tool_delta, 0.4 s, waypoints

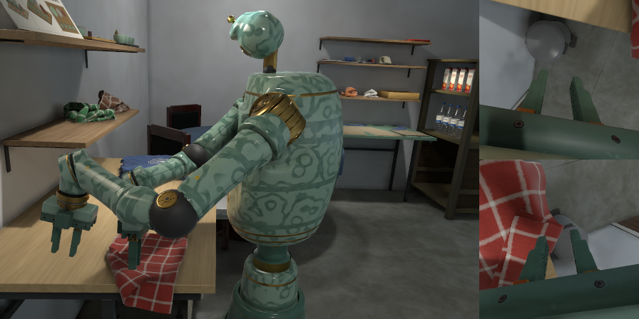R -250 522 850, 0 96 -27, 4 -27 -96, 30. L -397 453 786, -21 98 0, 98 21 4, 31. Base. Camera 1397, 1 26 97, 100 -5 0

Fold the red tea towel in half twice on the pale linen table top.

R500502438511501485500 L499500500499500501500 B500500500
